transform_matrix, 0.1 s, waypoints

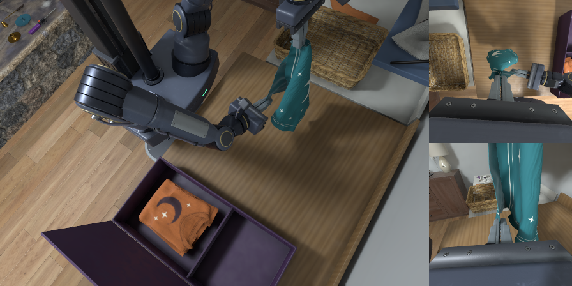R 452 66 191, 16 92 -35, 99 -17 1, 2. L 488 131 410, 14 -1 -99, -12 -99 0, 2. Base. Camera 645 -331 944, -31 24 -92, 81 57 -13
right matrix: 0.051 0.985 0.162 0.452 0.349 -0.170 0.922 0.066 0.936 0.009 -0.352 0.191; gripper: 0.002
left matrix: 0.983 -0.122 0.138 0.488 -0.121 -0.993 -0.012 0.131 0.139 -0.005 -0.990 0.410; gripper: 0.002
base: 0.000 0.000 0.000

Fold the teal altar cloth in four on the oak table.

right matrix: 0.067 0.992 0.105 0.460 0.586 -0.124 0.801 0.001 0.808 0.008 -0.590 0.207; gripper: 0.000
left matrix: 0.862 -0.499 0.092 0.493 -0.497 -0.866 -0.052 0.139 0.105 -0.001 -0.994 0.387; gripper: 0.003
